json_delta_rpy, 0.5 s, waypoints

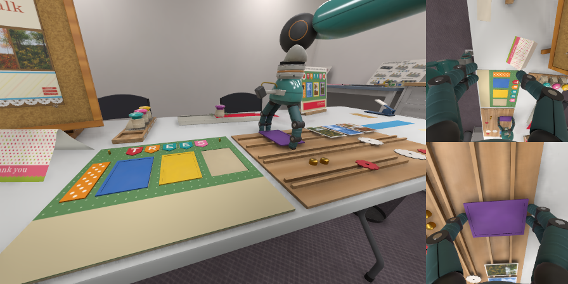R 506 -295 782, 1 1 -100, 100 1 1, 103, tips 0 -61 146, 12 59 147, -12 59 147. L 398 295 1045, 1 0 -100, 100 0 1, 67, tips 0 43 146, 12 -41 146, -12 -41 146. Base. Head -14 24. Camera 183 -23 928, 89 -23 -41, -25 -97 0

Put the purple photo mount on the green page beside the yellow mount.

{"right": {"position": {"x": 0.8, "y": -0.2, "z": -1.3}, "rotation": {"roll": 0.0, "pitch": -0.2, "yaw": 0.0}, "grip": 0.78, "thumb": {"thumb_x": 0.0, "thumb_y": 2.8, "thumb_z": 0.2}, "index": {"index_x": 0.0, "index_y": 0.3, "index_z": 0.4}, "middle": {"middle_x": 0.0, "middle_y": -1.5, "middle_z": 0.0}}, "left": {"position": {"x": 0.3, "y": -0.1, "z": -0.1}, "grip": 0.54, "thumb": {"thumb_x": 0.0, "thumb_y": 0.3, "thumb_z": -0.1}, "index": {"index_x": 0.0, "index_y": -0.3, "index_z": 0.0}, "middle": {"middle_x": 0.0, "middle_y": -0.3, "middle_z": 0.0}}, "base": {"forward": 0.1, "left": 0.0, "turn_left": 0.0}}
